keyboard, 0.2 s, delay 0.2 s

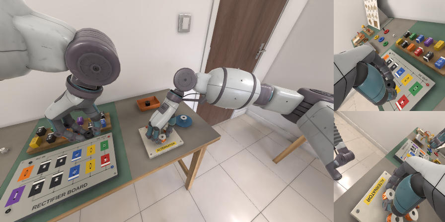R -17 392 308, 0 100 0, -80 0 -60, 27, tips 21 35 153, 30 83 154, 5 82 154. L -253 276 234, 0 100 1, 99 0 17, 21, tips 22 -34 153, 30 -76 154, 5 -74 153. Base. Head -20 39. Camera 432, 0 63 78, 100 0 0

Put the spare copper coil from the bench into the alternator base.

R> d6 r35 w8 e1 z16 thumb 0 -3 0 index 0 2 0 middle 0 3 0 L> x15
